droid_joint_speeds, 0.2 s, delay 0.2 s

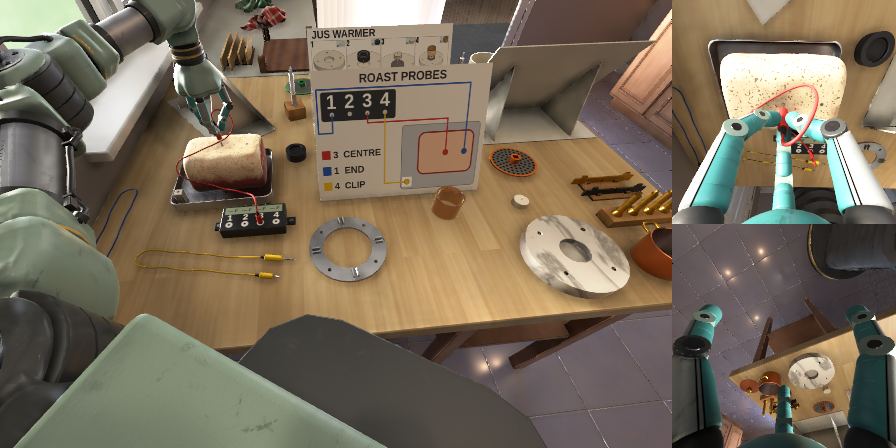R joints 113 81 -85 118 -132 146 97, 334 -431 1123, 0 0 -100, 42 91 0, 142, tips 0 -82 147, 71 41 147, -71 41 147. L joints 96 61 -90 60 130 -117 -168, 525 550 1024, 1 0 -100, 89 -45 1, 6, tips 0 11 146, 10 -6 146, -8 -5 146. Torso joints 388. Base. Head 25 51. Camera 92 31 1417, 57 27 -78, 43 -90 0

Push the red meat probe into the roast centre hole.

[0.00, 0.01, 0.00, 0.01, 0.00, 0.00, -0.01, 0.00, 0.000, 0.000, 0.000, 0.000, 0.000, 0.000, 0.000, 0.000, 0.000, -0.07, 0.02, 0.02, 0.05, -0.06, 0.09, -0.02, 0.76, 0.000, 0.000, 0.000, 0.000, 0.000, 0.000, 0.000, 0.000, 0.000, 0.000, 0.000, 0.000, 0.00, 0.00, 0.00]
